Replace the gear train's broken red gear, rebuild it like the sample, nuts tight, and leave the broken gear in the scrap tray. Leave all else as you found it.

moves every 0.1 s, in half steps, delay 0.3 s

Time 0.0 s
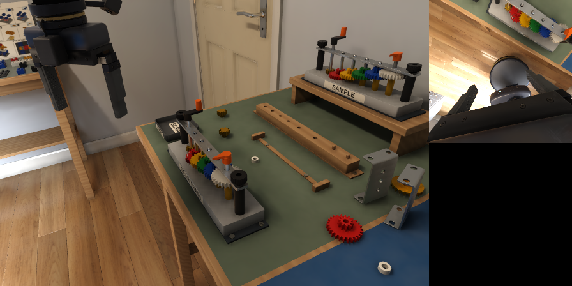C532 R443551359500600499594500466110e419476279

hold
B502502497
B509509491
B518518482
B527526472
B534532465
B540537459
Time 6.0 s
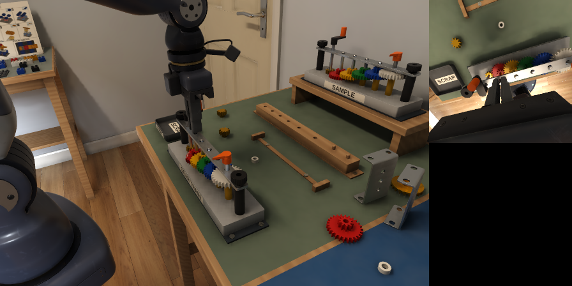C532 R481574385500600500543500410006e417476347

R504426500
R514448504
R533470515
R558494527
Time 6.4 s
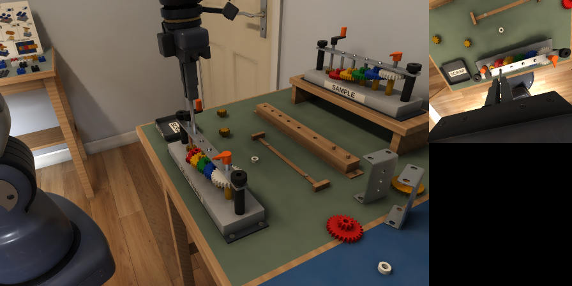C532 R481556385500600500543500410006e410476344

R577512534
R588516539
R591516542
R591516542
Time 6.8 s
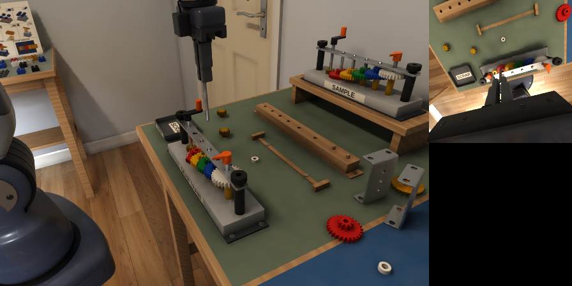C532 R488551388500600500543500410006e416476347

R591516541
R591516541
R589516542
R589516542
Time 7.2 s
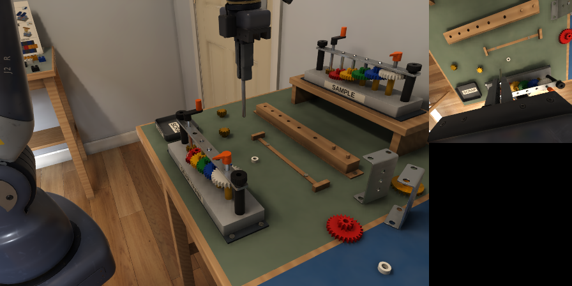C532 R510555398499600499543500410006e435482357

R586516538
R577512534
R559508525
R542506520
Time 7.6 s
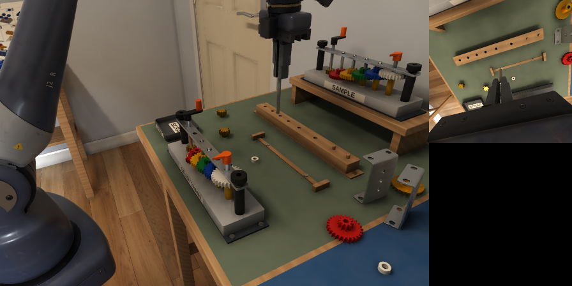C532 R530559407499600499543500410006e453493367

R522502510
R507500503
hold
hold
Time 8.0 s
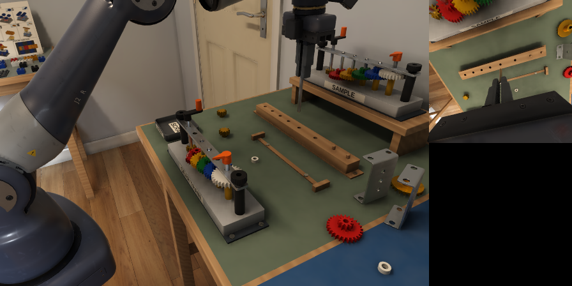C532 R542561413499600499543500410006e467507373

hold
hold
R499496497
hold
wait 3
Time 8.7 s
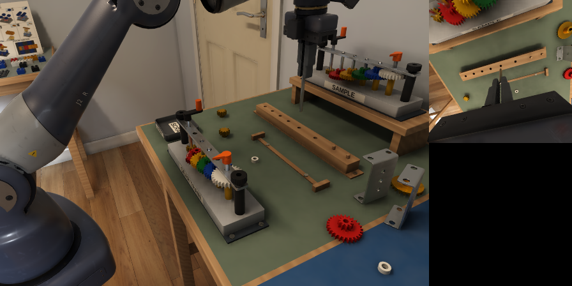C532 R543561413500600500543500410006e468509374

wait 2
R496512498
R496528498
R497540496
R499542497
R499532497
R498524499
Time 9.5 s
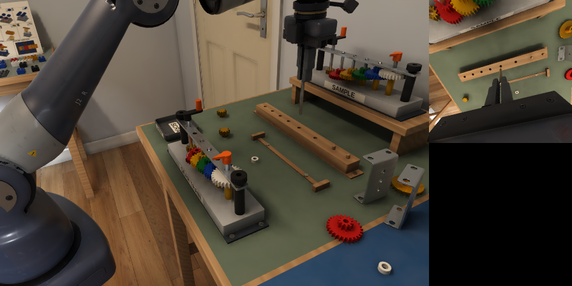C532 R543564413500600500543500410006e467508374

R498522499
R498524499
R498524499
R498522499
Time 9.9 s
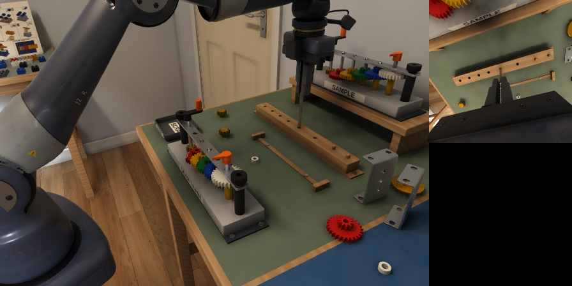C532 R542572412500600500543500410006e467508373

R498512499
R499502497
R499500497
hold
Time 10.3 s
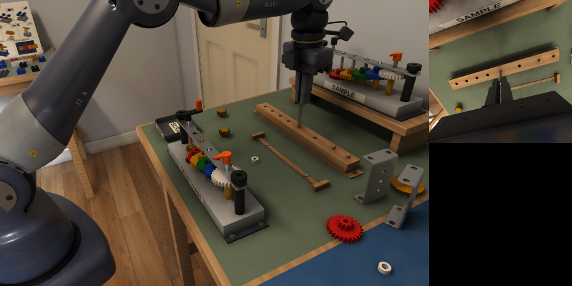C532 R542578413500600500543500410006e468508374

R498500499500500500508
hold
hold
hold
R499494497
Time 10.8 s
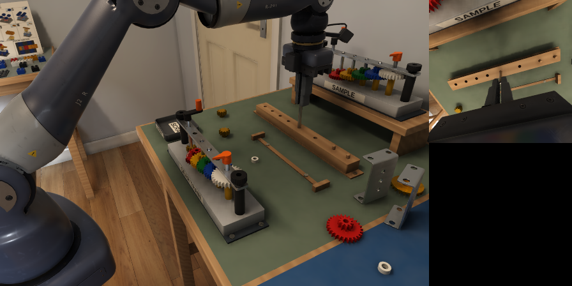C532 R542578413500600500543500410006e468508374

R497480496
R492468494
R469470486
R447480473
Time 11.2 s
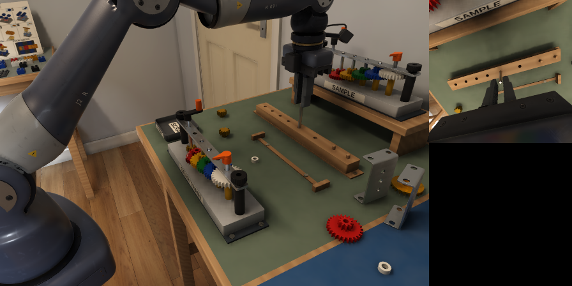C532 R542578413500600500543500410014e468509374

R424488460
R408494452
R400496449
R400496449
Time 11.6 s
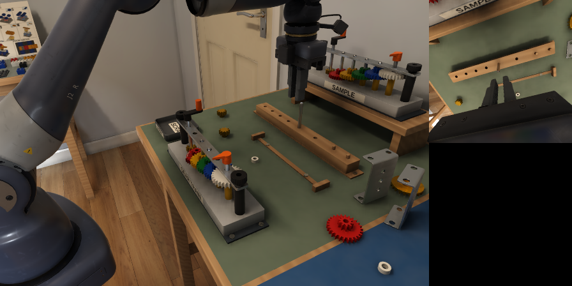C532 R538573410500600500543500410014e462501371

R402496450
R402498450
R402498450500500500500
R402498450502502496500
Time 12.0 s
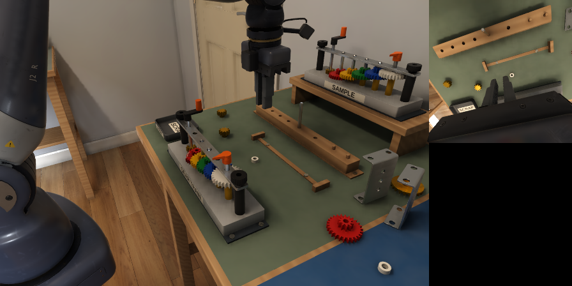C532 R516572399500600500543500410014e444486361

R402498450503502493500
R407500454504502491500
R411508458505504489500
R424522464505504489500
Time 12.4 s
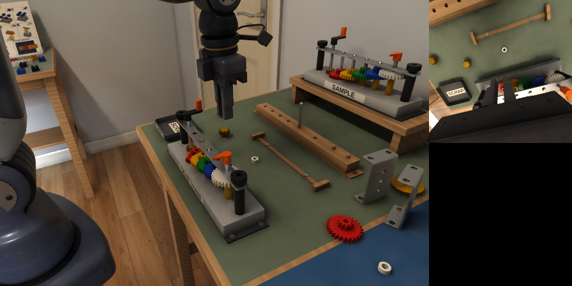C532 R494571388502600501543500410014e424478351

R451552482503502493500
R475578497502502496500
R493580506
R501568507
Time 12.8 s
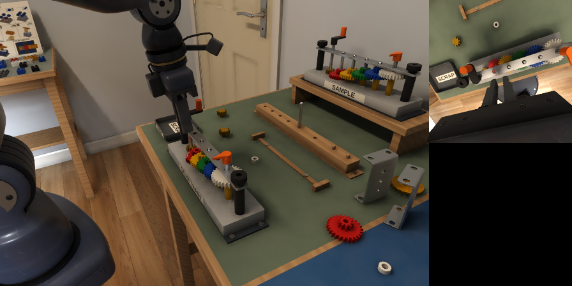C532 R475573379511599505541500409014e404476340

R508542506
R511522505
R510506502501500498500
hold
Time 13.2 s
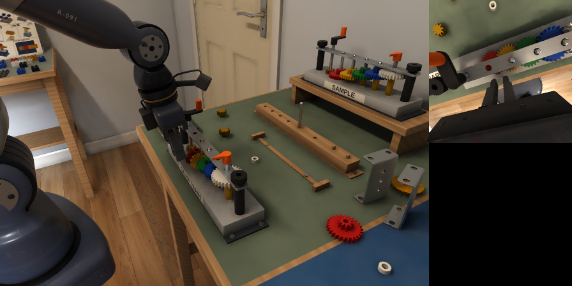C532 R472588379512599505540500408014e410476343

R500500500
hold
hold
hold
